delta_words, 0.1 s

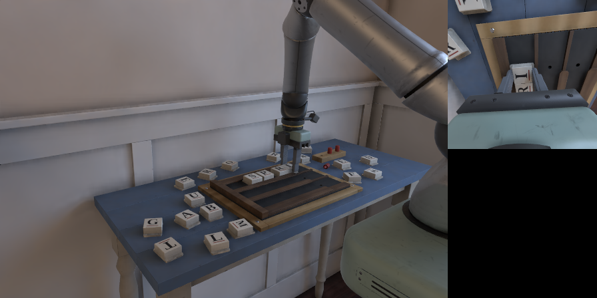R 212 375 984, 0 100 0, 57 0 -82, 39. Base. Camera 1212, 0 31 95, 100 -1 0

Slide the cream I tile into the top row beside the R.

R left 19 down 1 near 14 tipaway 0 close 9 B500500500
